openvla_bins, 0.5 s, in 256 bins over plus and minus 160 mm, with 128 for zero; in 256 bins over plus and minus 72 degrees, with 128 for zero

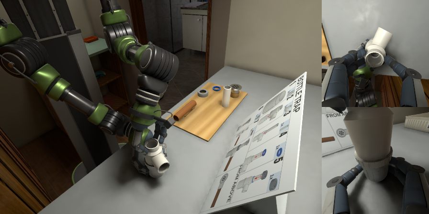R -19 191 624, 48 70 -53, -88 35 -33, 49, tips 0 -33 145, 12 33 146, -12 33 146. L -27 109 554, 10 80 60, -64 51 -58, 40, tips 0 29 145, 12 -29 147, -12 -29 147. Base. Camera 544, -10 -80 -59

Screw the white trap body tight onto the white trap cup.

128 128 128 128 128 128 70 128 128 128 128 128 128 128 128 128 128 128 128 125 102 110 65 128 125 128 128 132 128 128 132 128 128 128 128
